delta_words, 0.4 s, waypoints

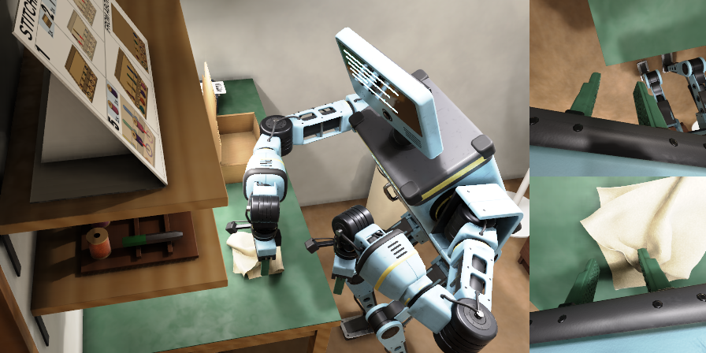R 53 1222 962, 2 100 -2, -17 2 99, 52. L 238 1123 834, 0 100 1, 22 0 98, 45. Base. Camera 1255, 3 68 73, 100 -5 0

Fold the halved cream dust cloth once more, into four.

R left 8 up 37 away 22 tipnear 1
